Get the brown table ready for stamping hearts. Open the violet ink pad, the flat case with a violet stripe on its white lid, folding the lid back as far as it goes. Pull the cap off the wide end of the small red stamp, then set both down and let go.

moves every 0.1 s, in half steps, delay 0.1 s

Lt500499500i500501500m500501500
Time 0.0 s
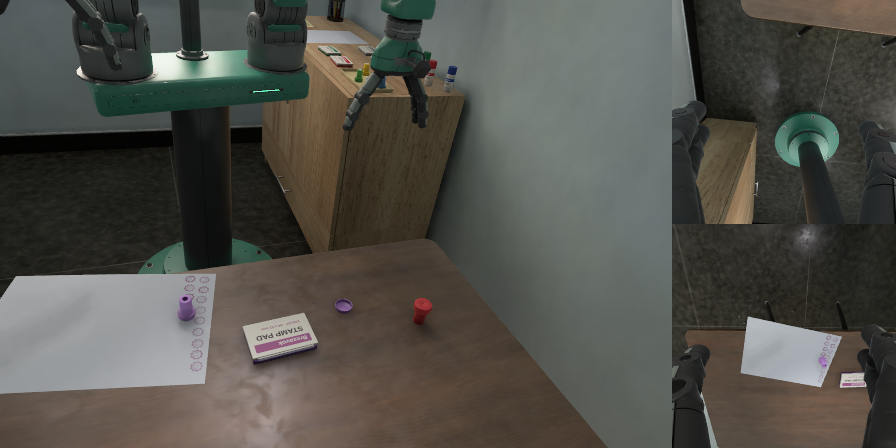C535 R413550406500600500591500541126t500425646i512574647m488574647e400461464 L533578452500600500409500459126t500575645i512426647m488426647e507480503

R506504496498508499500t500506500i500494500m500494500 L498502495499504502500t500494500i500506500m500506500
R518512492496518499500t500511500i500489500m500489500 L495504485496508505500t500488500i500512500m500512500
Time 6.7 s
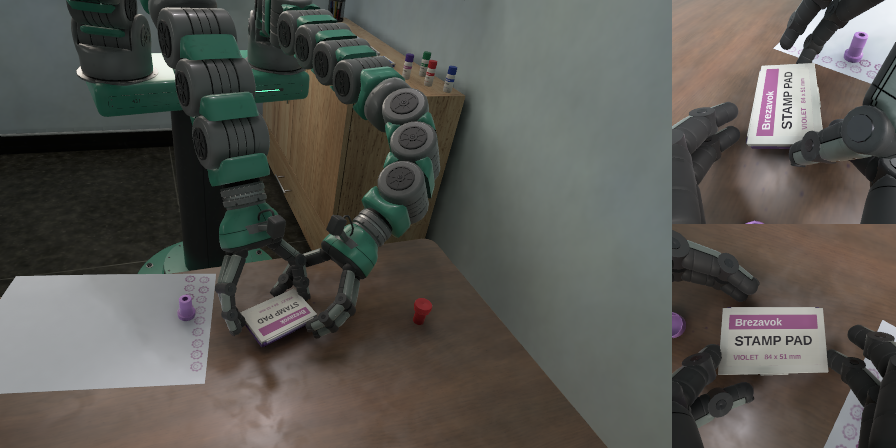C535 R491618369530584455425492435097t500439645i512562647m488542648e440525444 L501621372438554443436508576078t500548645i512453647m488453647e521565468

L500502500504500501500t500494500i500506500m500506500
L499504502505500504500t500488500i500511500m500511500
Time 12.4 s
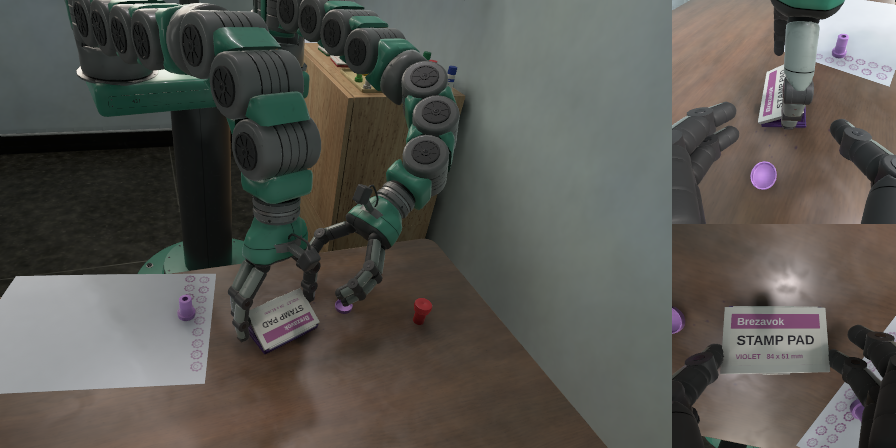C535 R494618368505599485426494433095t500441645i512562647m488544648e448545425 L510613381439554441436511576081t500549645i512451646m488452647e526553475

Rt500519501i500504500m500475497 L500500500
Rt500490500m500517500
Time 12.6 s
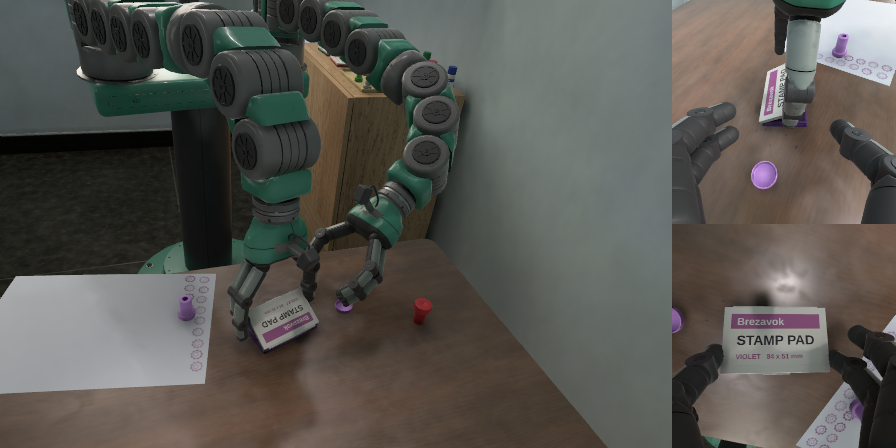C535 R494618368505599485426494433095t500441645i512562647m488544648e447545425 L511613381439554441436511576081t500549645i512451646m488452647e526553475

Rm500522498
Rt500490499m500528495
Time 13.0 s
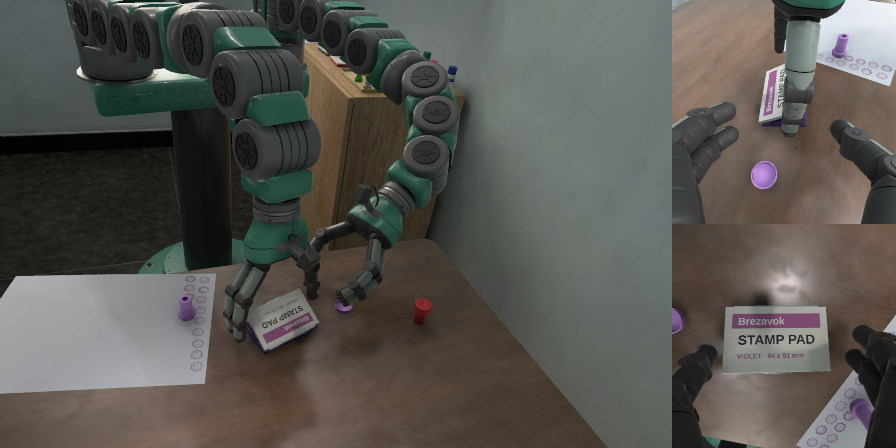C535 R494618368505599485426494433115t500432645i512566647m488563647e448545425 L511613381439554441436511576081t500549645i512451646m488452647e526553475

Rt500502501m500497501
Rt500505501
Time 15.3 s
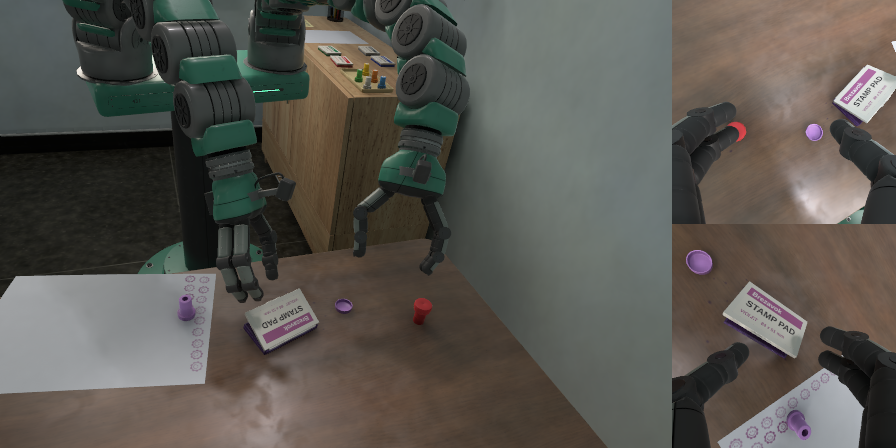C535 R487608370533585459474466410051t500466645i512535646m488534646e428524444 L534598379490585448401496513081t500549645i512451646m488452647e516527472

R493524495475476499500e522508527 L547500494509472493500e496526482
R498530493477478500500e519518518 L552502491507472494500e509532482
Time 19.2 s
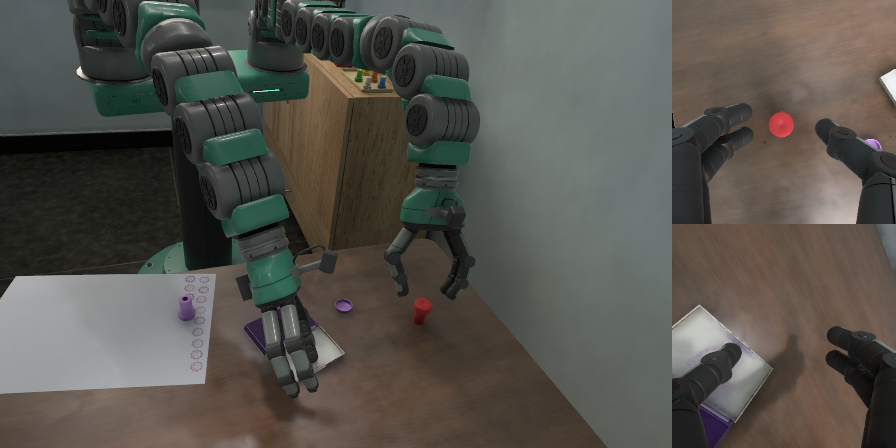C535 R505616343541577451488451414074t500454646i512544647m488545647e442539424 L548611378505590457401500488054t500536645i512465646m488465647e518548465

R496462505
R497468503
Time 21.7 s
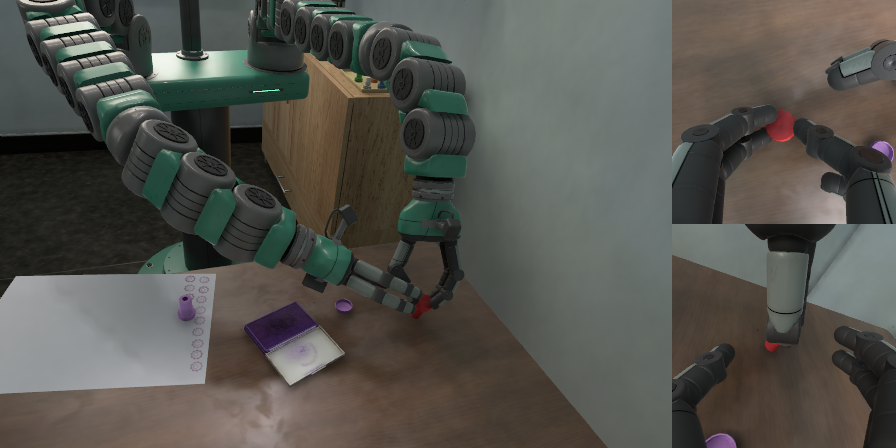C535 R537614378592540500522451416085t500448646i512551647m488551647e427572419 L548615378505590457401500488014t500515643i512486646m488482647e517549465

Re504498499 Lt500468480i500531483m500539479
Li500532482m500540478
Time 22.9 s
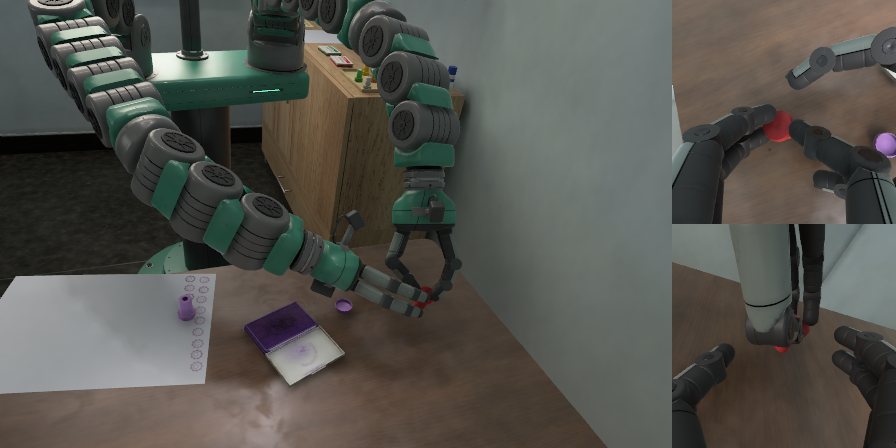C535 R540615379592538504522456413085t500448646i512551647m488551647e430573418 L547613379512582444401515501012t500512641i512485647m488480647e511536471

R524512504513498498500e535508498 L492504505484516475500t500470483i500532480m500541476
R526512505509500499500e533508502 L496502505491510484500
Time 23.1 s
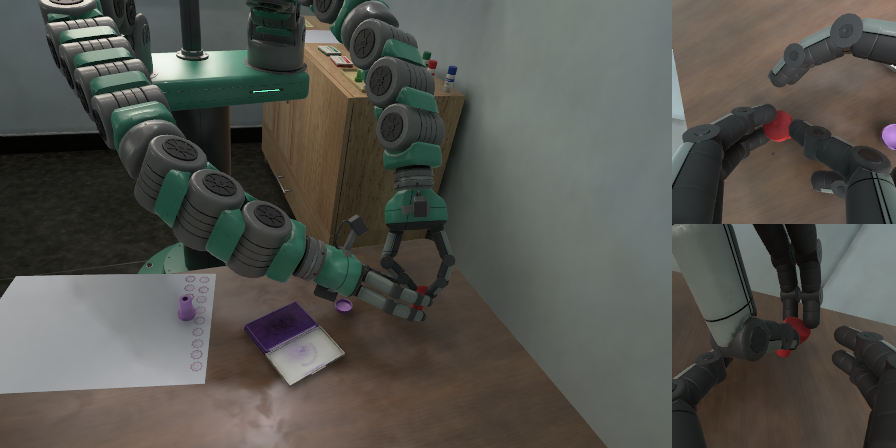C535 R541616379593536507522461411085t500448646i512551647m488551647e433574417 L546613379515576437404526508012t500512641i512485647m488480647e509534475

R518510502
R511504500 L500498500499500497500
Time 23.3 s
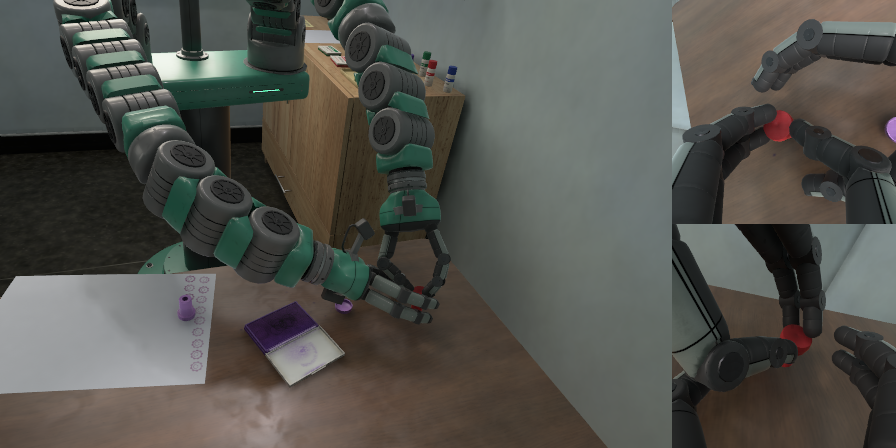C535 R544617380593536509522464409085t500448646i512551647m488551647e436575417 L545613380517573433406532511013t500513642i512486647m488481647e509533477

hold
L500502500
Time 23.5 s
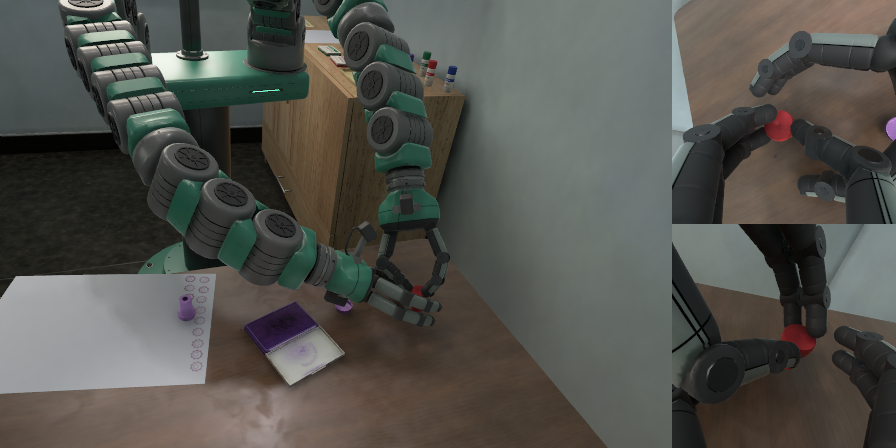C535 R545618380593536508522464409085t500448646i512551647m488551647e437575417 L545613380518572433406533511013t500514643i512486647m488482647e509532477

hold
hold
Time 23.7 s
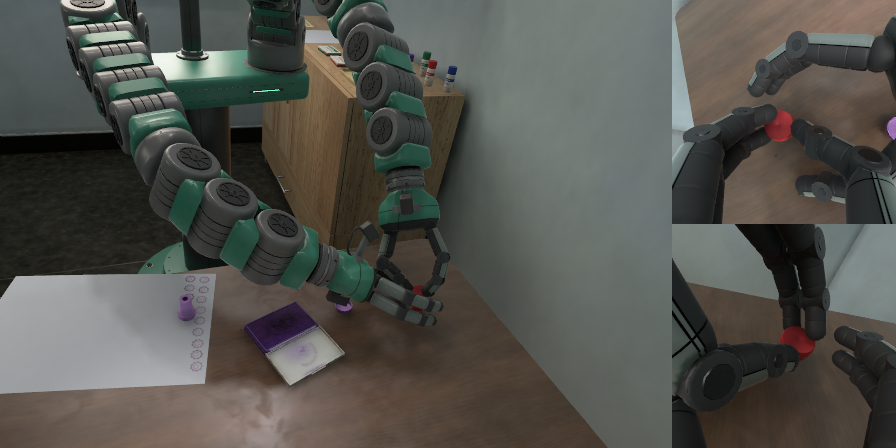C535 R546618380593536508522464409085t500448646i512551647m488551647e438575417 L545613380518572433406534511013t500514643i512486647m488482647e509532477

L500500500
hold
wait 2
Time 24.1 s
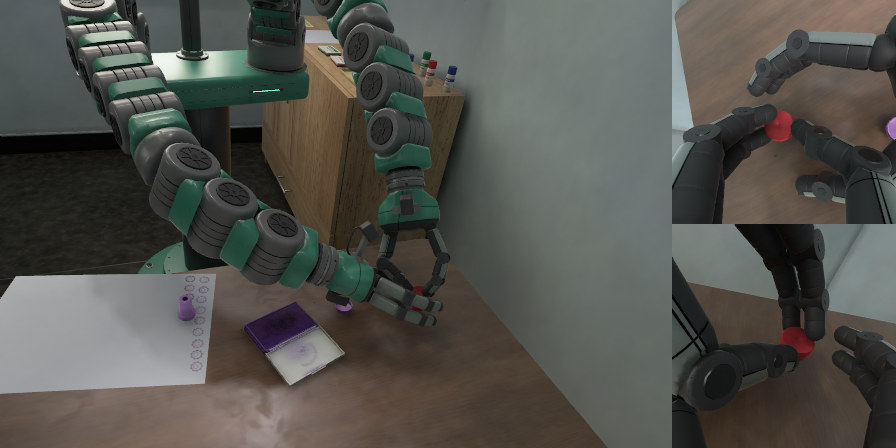C535 R546618380593536508522464409085t500448646i512551647m488551647e438575417 L545613380518572433406533511013t500514643i512486647m488482647e509532477

Rt500515500m500487500
Rt500534500m500475501
Rt500533499m500471497
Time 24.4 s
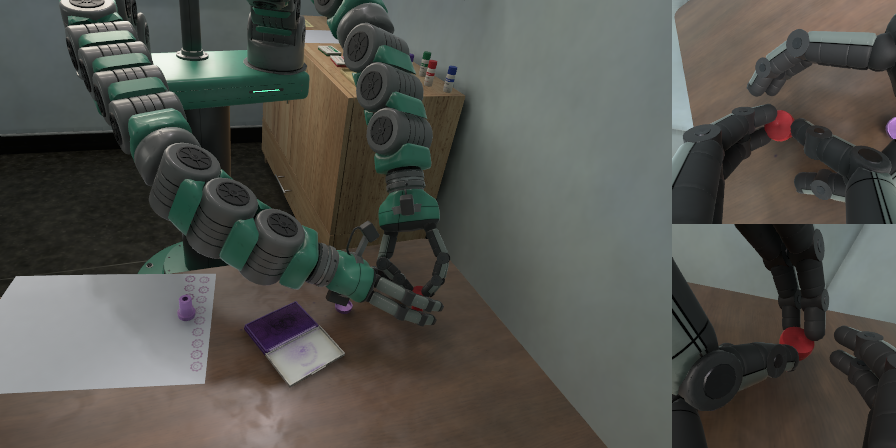C535 R546618380593536508522464409076t500455646i512551647m488545647e438575417 L545613380518572433406533511013t500514643i512486647m488482647e509532477

Rt500530497m500470493
Rt500524495m500471490
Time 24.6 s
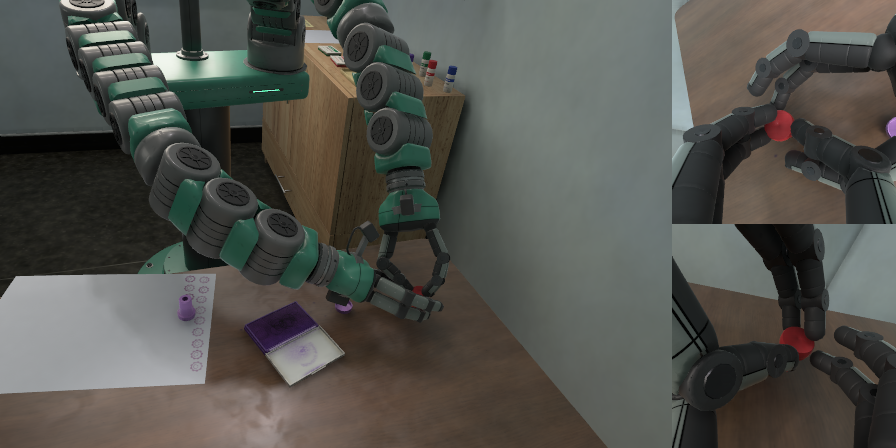C535 R546618380593536508522464409049t500474646i512551647m488531647e438575417 L545613380518572433406533511013t500514643i512486647m488482647e509532477

Rt500516497m500473488
Rt500512497m500474486
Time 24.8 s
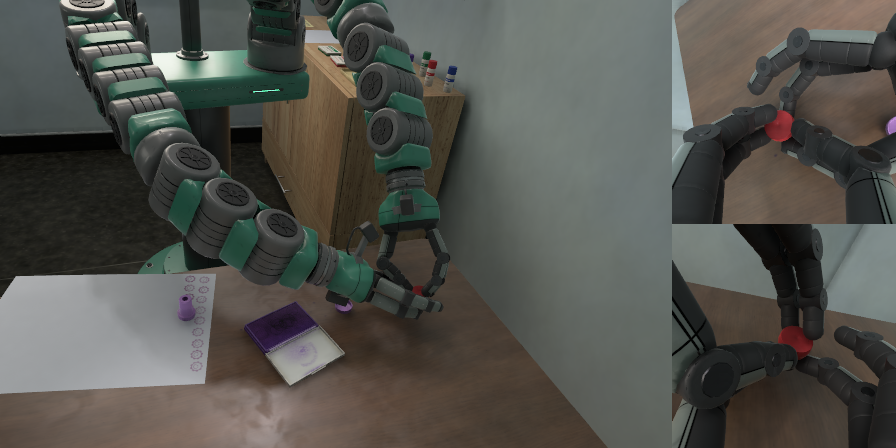C535 R545618380593536508522464409027t500489644i512551647m488516642e438575417 L545613380518572433406533511013t500514643i512486647m488482647e509532477

Rt500517494
hold
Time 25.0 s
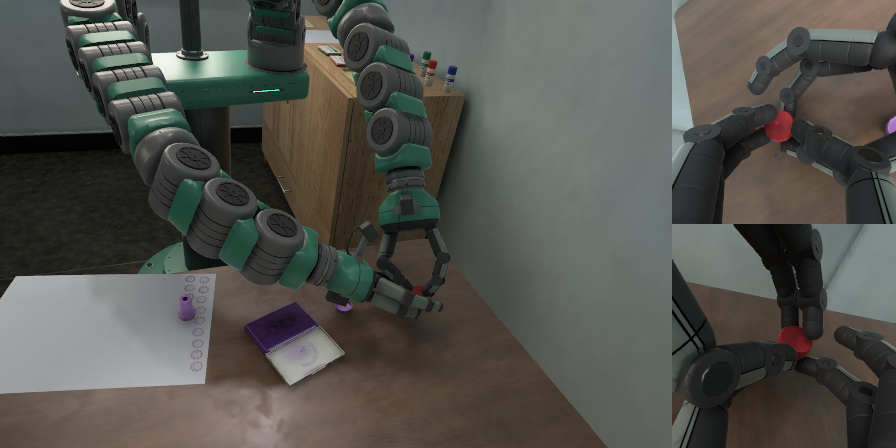C535 R545618379593536508522464409026t500489646i512551647m488514642e438575417 L545613380518572433406533511013t500514643i512486647m488482647e509532477

hold
Lt500469483i500532480
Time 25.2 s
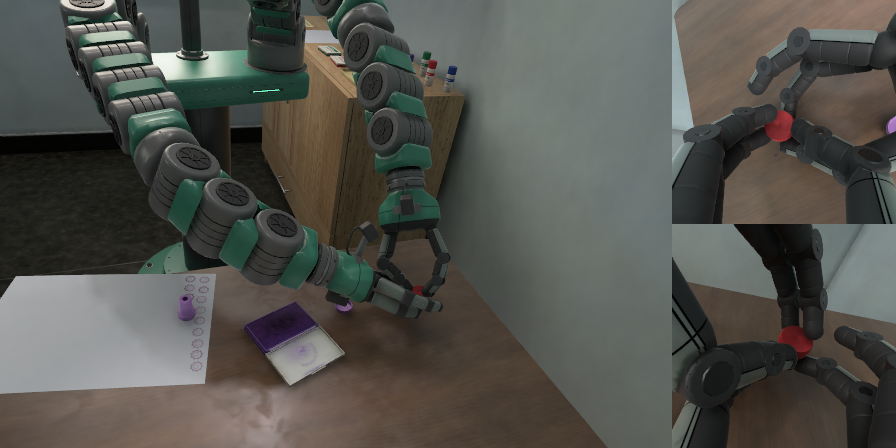C535 R545618380593536508522464409026t500490646i512551647m488514642e438575417 L545613380518572433406533511013t500514643i512486647m488482647e509532477

hold
Rm500476487 Lt500476489i500525486m500531484
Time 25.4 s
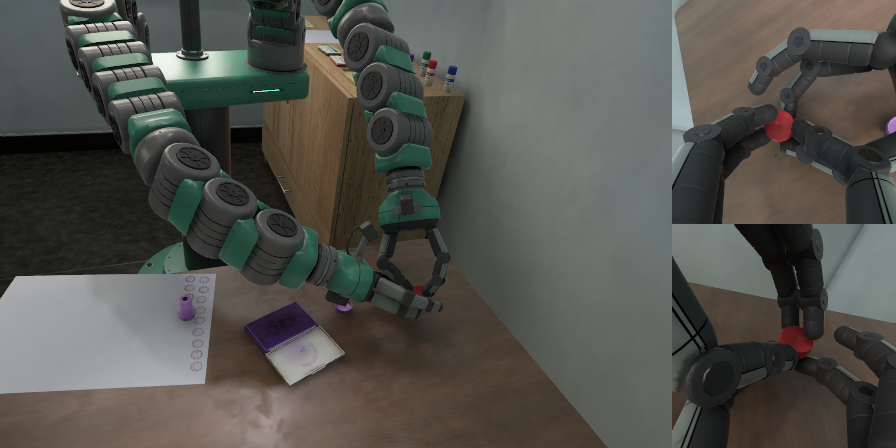C535 R545618380593536508522464409026t500490646i512551647m488515642e438575417 L545613380518572433406533511013t500514643i512486647m488482647e509532477

Lt500491496i500509496m500511496
Lt500500499i500499500m500499500
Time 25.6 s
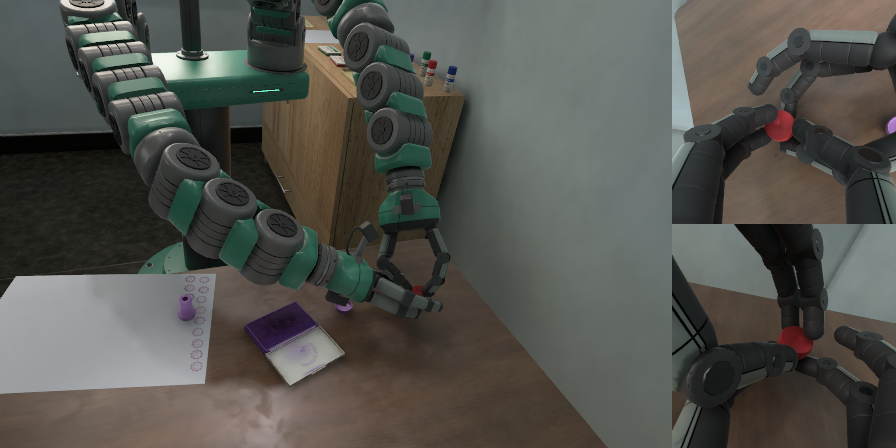C535 R545618380593536508522464409026t500490646i512551647m488515642e437575417 L545613380518572433406533511014t500515644i512487647m488482647e509532477

Lt500500499i500498500m500498500
R500500500 Lt500501499i500497500m500499500
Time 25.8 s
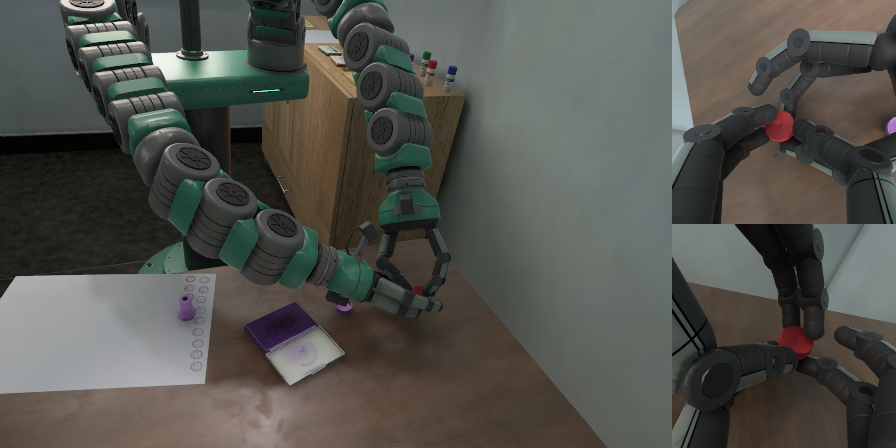C535 R545618380593536508522464409026t500490646i512551647m488515642e438575417 L545613380518572433406533511016t500516643i512486647m488480647e509532477

Lt500502500i500497500m500499500
Lt500506501i500492500m500496500
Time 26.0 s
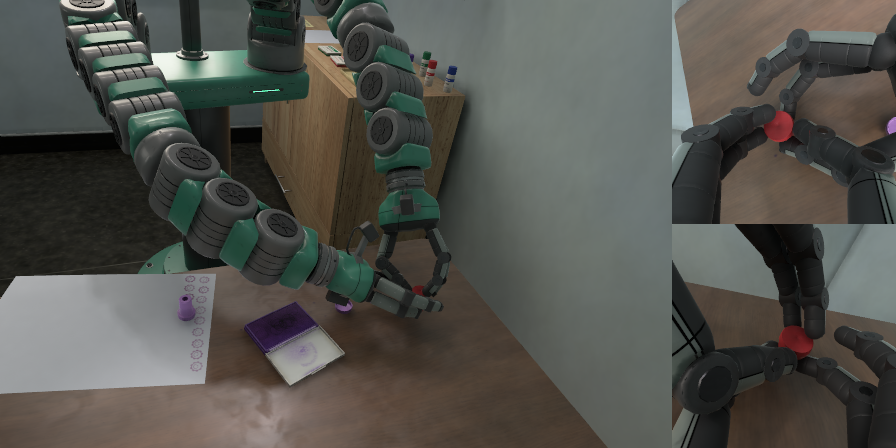C535 R545618380593536508522464409026t500490646i512551647m488515642e438575417 L545613380518572433406533511018t500516643i512484647m488478647e509532477

Lt500512502i500489500m500493499
Lm500493499
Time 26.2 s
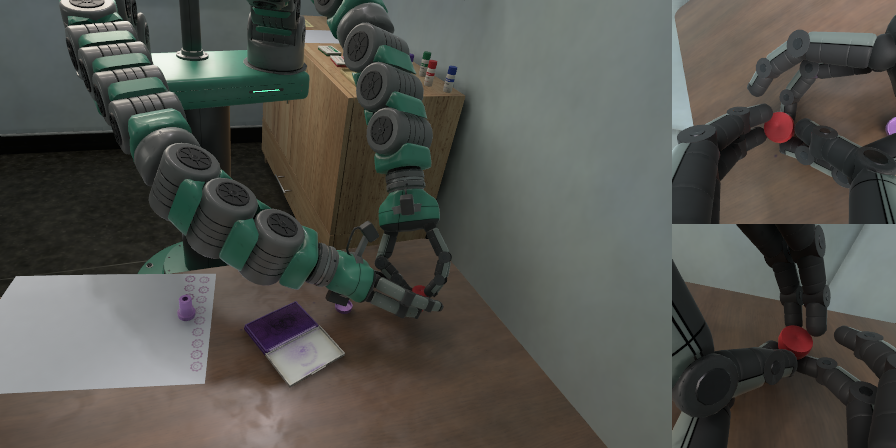C535 R545618380593536508522464409026t500490646i512551647m488514642e438575417 L545613380518572433406533511024t500519643i512481647m488476647e509532477

Lt500506501m500497499
Lt500502501
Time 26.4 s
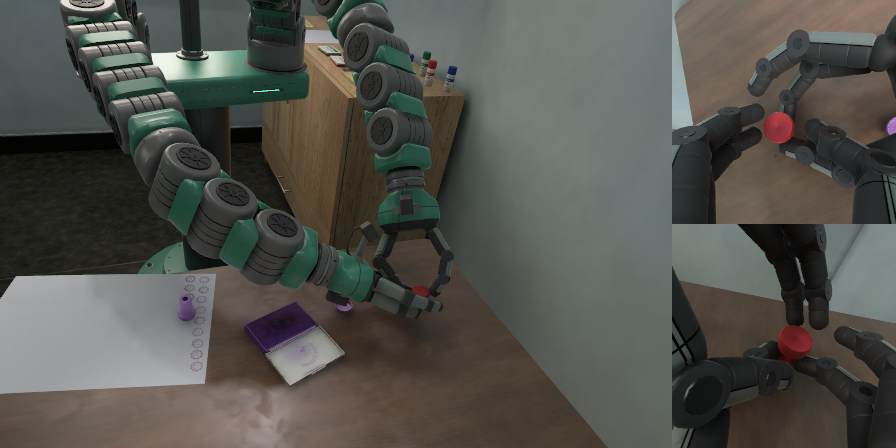C535 R545618380593536508522464409026t500490646i512551647m488514642e438575417 L545613380518572433406533511037t500527645i512474647m488472647e509532477

Lm500501500
L500500500502500501500
R499500504492500499500 L499500502511496506500
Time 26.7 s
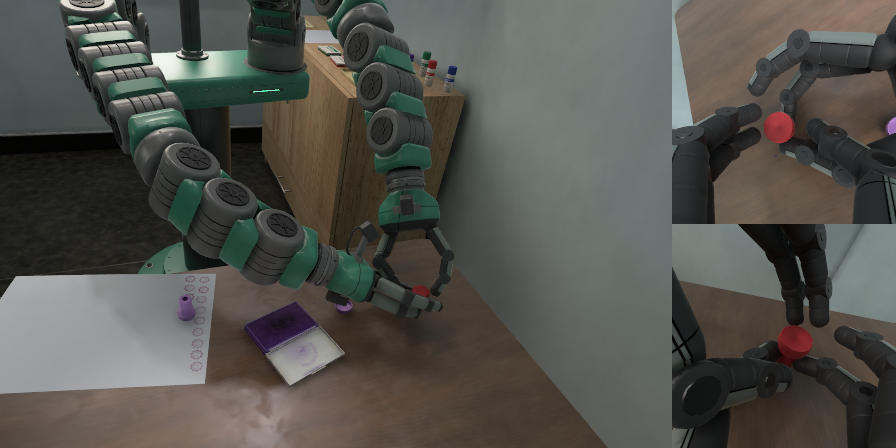C535 R545618380593536508522464409026t500490646i512551647m488514642e438575417 L545613380518572433406533511038t500528645i512473647m488472646e509532477

R497498508484500498500 L499496504519490513500
R497498509478502496500e483488513 L500492506526484516500e483506470
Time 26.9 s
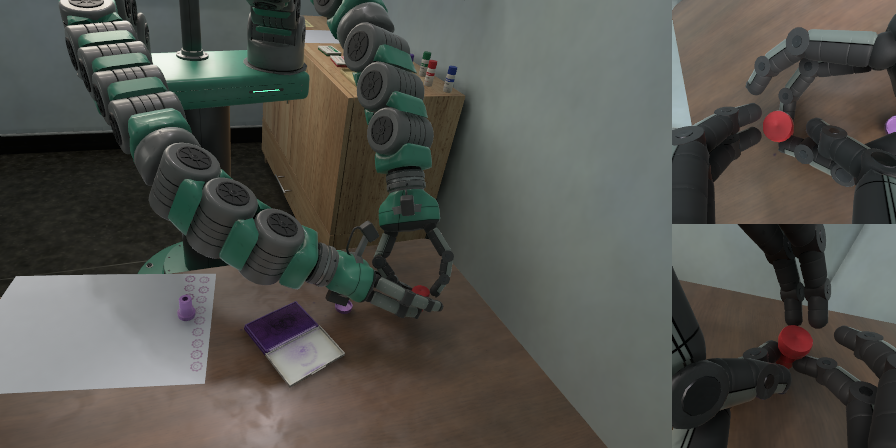C535 R545618380593536507522462410026t500490646i512551647m488514642e437575417 L545614380517574435406531511038t500528645i512473647m488473646e509533476

R498498512474502497500e483484517 L499492508531480515500e492508463
R496502511473504499500e482490519 L501496509534480517500e501522458
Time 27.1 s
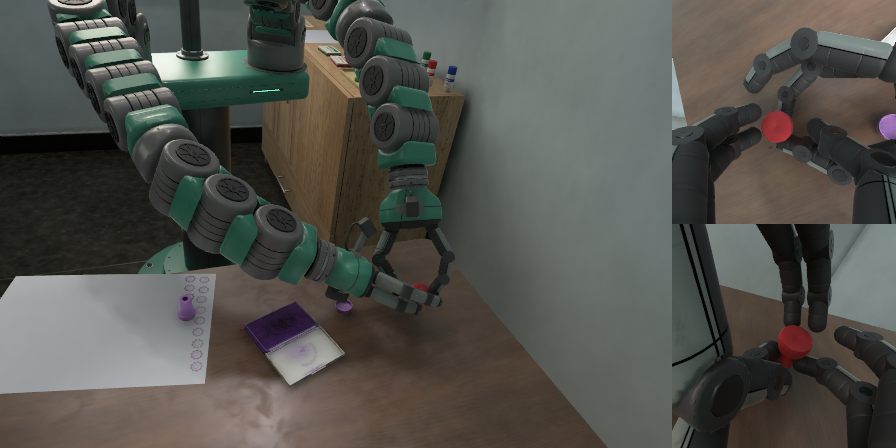C535 R545617381594535504521455413026t500490646i512551647m488514642e435574419 L545613381516580443404525508038t500528645i512473647m488473646e507533473

R496500511475502499500 L500496506531482515500e508536460
R496498505479502499500 L500496506525484513500e514546467
